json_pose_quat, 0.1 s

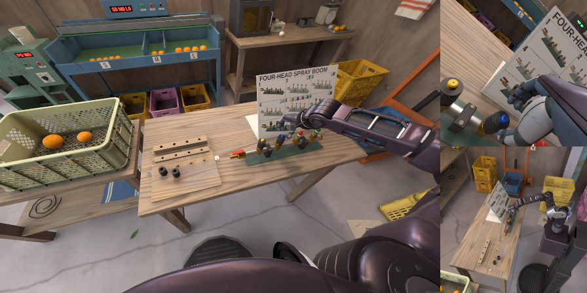R 488 -336 131, 0 -1 -100, 100 1 0, 39, tips 12 13 105, 21 65 105, 5 65 105, -8 33 53, -18 34 46. Base. Head -9 52. Camera 125 -15 568, 61 -10 -79, -16 -99 0
{"arm": {"position": [0.488, -0.336, 0.131], "rotation": [0.002, 0.704, 0.711, -0.002], "gripper": 0.039, "thumb": [0.012, 0.013, 0.105], "index": [0.021, 0.065, 0.105], "middle": [0.005, 0.065, 0.105], "ring": [-0.008, 0.033, 0.053], "little": [-0.018, 0.034, 0.046]}, "base": [0.000, 0.000, 0.000], "head": [-0.160, 0.909]}

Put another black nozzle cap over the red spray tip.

{"arm": {"position": [0.485, -0.309, 0.152], "rotation": [0.002, 0.685, 0.729, -0.001], "gripper": 0.038, "index": [0.020, 0.065, 0.105], "ring": [-0.009, 0.034, 0.056], "little": [-0.018, 0.033, 0.049]}}
